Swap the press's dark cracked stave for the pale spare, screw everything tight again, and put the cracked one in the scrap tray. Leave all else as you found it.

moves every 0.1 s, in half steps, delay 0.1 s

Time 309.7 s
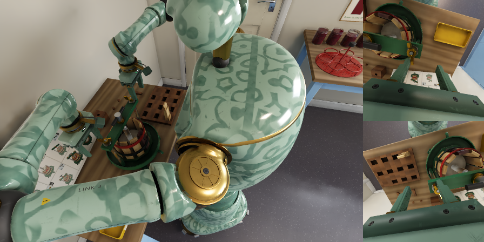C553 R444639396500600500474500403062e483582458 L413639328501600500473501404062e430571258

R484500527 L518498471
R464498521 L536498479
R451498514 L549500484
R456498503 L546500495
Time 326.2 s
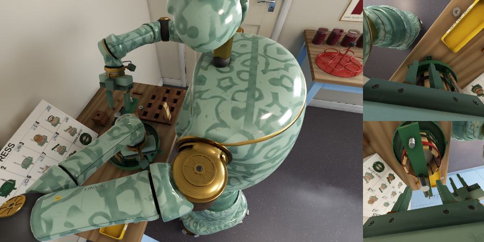C553 R430636367489591459596500474060e474602449 L455663327500600500402500480026e426587264

R494556475
R495546480
R497528488
R498514494500500500464
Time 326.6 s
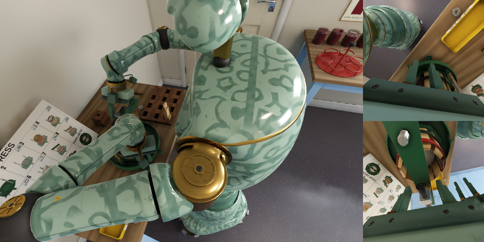C553 R429647362489591459596500473060e473609445 L455663327500600500402500480026e426587264

R500504496
hold
R500500500
hold
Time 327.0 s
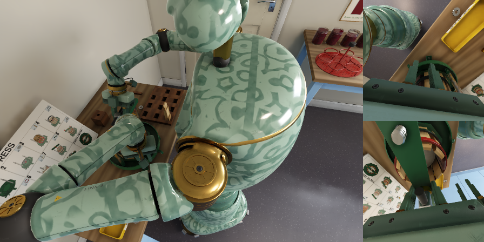C553 R429648361489591459596500473036e473609445 L455663327500600500402500480026e426587264

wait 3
R500488500
R500476500
R500458498
R500448498 L502498500
R500444500 L497496510500508500500
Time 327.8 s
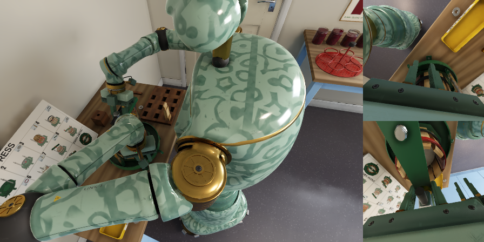C553 R429644361489591460596500474036e472605445 L455663327500600500402500480026e426587264

R500438504498502502500 L490494521500522500500
R491450511498508502500 L481488539500538500500
R478468522498520502500 L474484552500550502500
R463480537498532500500 L471484562500558502500
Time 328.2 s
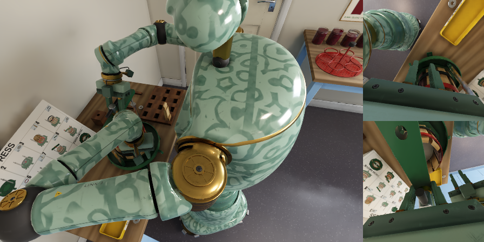C553 R427634363487591460595500469036e472599446 L451661333500600500400500501026e425586270

R450484553498542500500 L469482564502562500500
R443504560500550502500e513508515 L469482562502562500500
R443524562500554502500e513516513 L474484556502556502500
R443536564498554500500e511516511 L481488543502544502500
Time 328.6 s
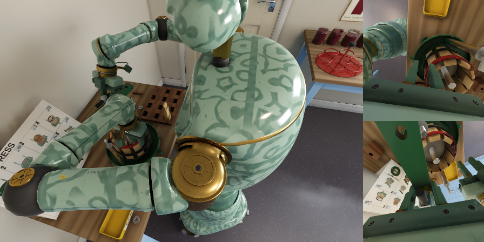C553 R416635374474591467579500439036e474600449 L444658347500600500411500545026e424587280

R443540564498554500500e508516507 L486490529502530502500
R443544562500552500500e504518500
R443544562500552502500e500516496 L500498502
R445544562500554502500e497514492 L502500500500500500500
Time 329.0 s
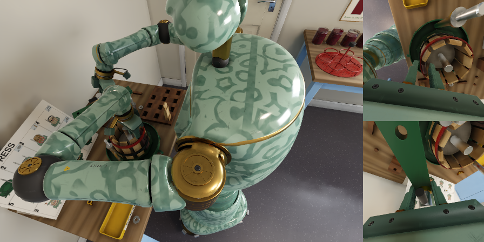C553 R402646388463591480548500412036e475604449 L442656352500600501420499560026e424588283

R447544564500554500500e491514485
R445542564500554502500e485514479 L502498498
R447542564500552502500e484516475
R449538560500550502500e480514468
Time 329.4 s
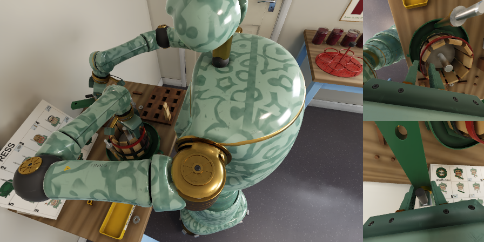C553 R389658402458591497507500400036e472608445 L442656352500600501420500560026e424588283

R454534557502546502500e478508466
R467526542502536502500
R480512527500524502500
R491500511
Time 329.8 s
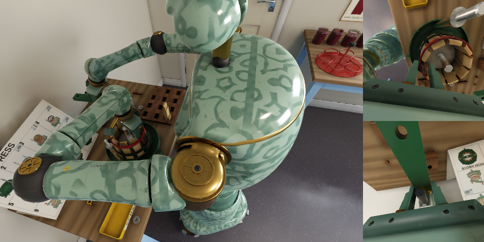C553 R380666413460591510476500403036e469609438 L441656352500600501420500560026e424588283

hold
hold
hold
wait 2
L504498498
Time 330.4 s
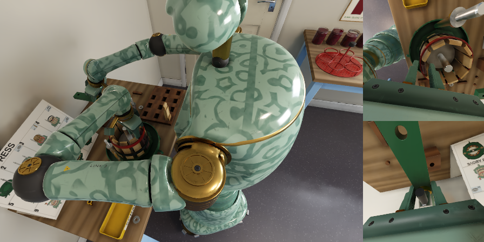C553 R379667414460591511474500403036e468610438 L442656352500600501420500560026e424588283

L506498498
hold
hold
hold
R495504486502502502500
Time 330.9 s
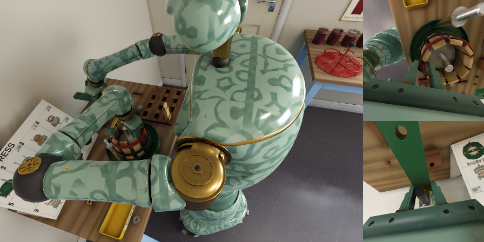C553 R379667414460591511474500403036e468610438 L442656352500600501420500560026e424588283

R486518475
R479534464
R475540462
R484530471
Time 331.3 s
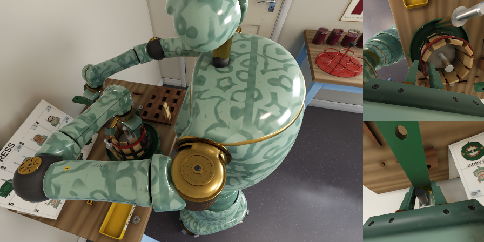C553 R375674409459591511473500404036e464613427 L442656352500600501420500560026e424588283

R495514486
hold
hold
R502492500 L502498498
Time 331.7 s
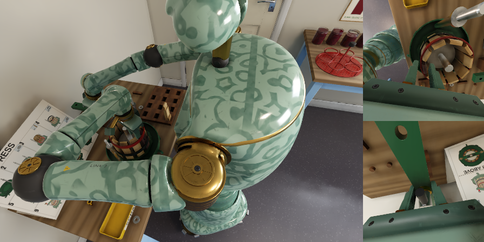C553 R374678406459591512473500404036e464614424 L442656352500600501420500560026e424588283

hold
hold
R500492500
R500496500
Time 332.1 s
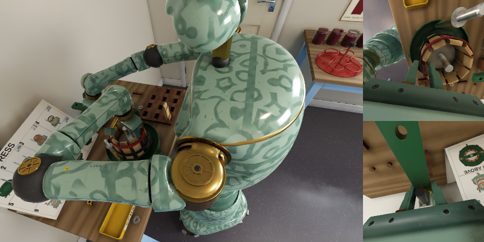C553 R374678406459591512473500404036e464614424 L442656352500600501420500560026e424588283

R500500498
R502502498
R502502498
R502502498
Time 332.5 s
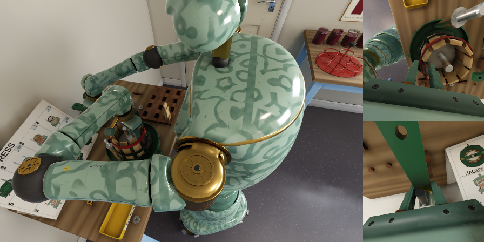C553 R373680407459591512473500404036e463615423 L442656352500600501420500560026e424588283

R502502498
R502504500
R502504500
R502502500
